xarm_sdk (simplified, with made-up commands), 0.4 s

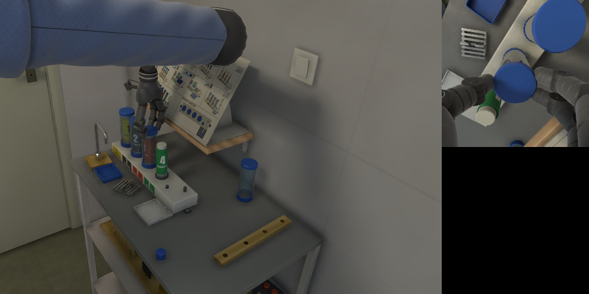R 862 -98 197, 1 0 -100, 100 3 1, 48, tips 0 -38 177, 15 33 178, -15 33 177. Base. Camera -124 -708 814, 81 28 -51, 37 -92 8
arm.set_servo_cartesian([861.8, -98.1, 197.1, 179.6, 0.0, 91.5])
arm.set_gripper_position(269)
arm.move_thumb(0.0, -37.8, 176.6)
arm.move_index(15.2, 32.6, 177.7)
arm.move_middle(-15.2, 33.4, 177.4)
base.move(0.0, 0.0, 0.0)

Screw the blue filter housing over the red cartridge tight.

arm.set_servo_cartesian([862.4, -98.1, 197.6, 179.6, -0.1, 87.2])
arm.set_gripper_position(186)
arm.move_thumb(0.0, -17.6, 171.4)
arm.move_index(15.2, 17.7, 173.7)
arm.move_middle(-15.2, 16.7, 172.9)
base.move(-0.1, 0.1, 0.0)
